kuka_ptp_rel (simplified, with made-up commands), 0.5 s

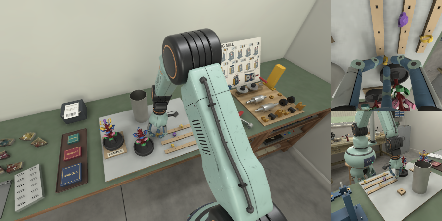R joints 13 38 103 15 39 -160, 453 -78 47, -7 16 -98, -69 70 16, 21, tips 0 -18 146, 16 9 147, -16 9 147. Torso joints 285. Base. Camera 37 164 736, 56 -40 -73, -58 -82 0

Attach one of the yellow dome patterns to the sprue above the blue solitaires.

PTP_REL {A1 -0.09, A2 0.83, A3 -0.20, A4 0.21, A5 -0.62, A6 -0.18}
GRIP(4.4)
SET_thumb({thumb_x 0.0, thumb_y 7.7, thumb_z 1.0})
SET_index({index_x -8.7, index_y -5.5, index_z 0.0})
SET_middle({middle_x 7.1, middle_y -4.7, middle_z 0.1})
